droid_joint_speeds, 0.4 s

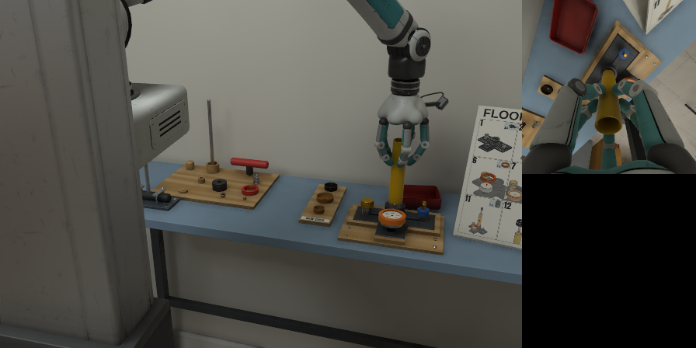R joints 41 62 68 0 50 161, 566 -433 925, 0 0 -100, -93 36 0, 27, tips 0 -22 146, 21 -7 147, 12 18 146, -12 17 147, -22 -5 147. Torso joints 810. Base. Camera -592 -443 1356, 89 26 -38, 27 -96 -2

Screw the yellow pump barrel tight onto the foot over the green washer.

[0.00, 0.00, 0.01, -0.01, -0.01, -1.49, 0.80, 0.000, -0.009, -0.001, 0.010, -0.001, -0.001, 0.006, 0.008, -0.001, -0.006, 0.008, -0.001, -0.010, -0.003, -0.001, 0.000, 0.000, 0.000, 0.000]
